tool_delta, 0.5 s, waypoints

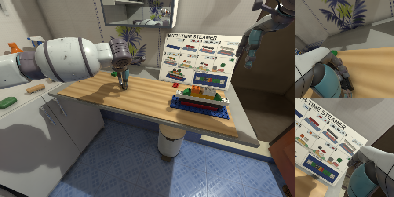R 423 174 515, 0 100 -1, 30 0 95, 85, tips 21 -14 152, 22 130 152, 9 55 93. L -142 355 595, -2 100 5, 40 5 -92, 29, tips 22 -31 153, 33 -81 155, 9 -81 155. Base. Head 11 38. Camera 386, 0 61 79, 100 0 0

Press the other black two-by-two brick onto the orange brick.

R500500500500499499499t500499500i500500500m500500500 L500501488500500500481t504463487i498517494m499517492 B500500500
